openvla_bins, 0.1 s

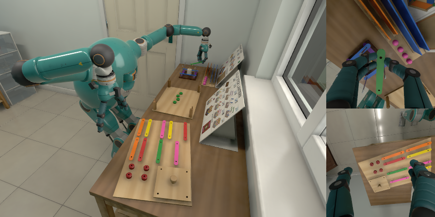R -192 30 675, -3 82 57, 39 -52 76, 126, tips 0 -75 146, 12 74 147, -12 74 147. L 332 -406 1511, -2 82 57, 48 51 -72, 13, tips 0 16 145, 12 -15 146, -12 -15 147. Base. Camera 666, 3 -82 -57

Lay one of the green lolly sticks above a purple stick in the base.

128 128 128 128 128 128 255 128 128 128 128 128 128 128 128 128 127 127 129 128 115 120 0 128 128 128 128 128 128 128 128 128 128 128 128
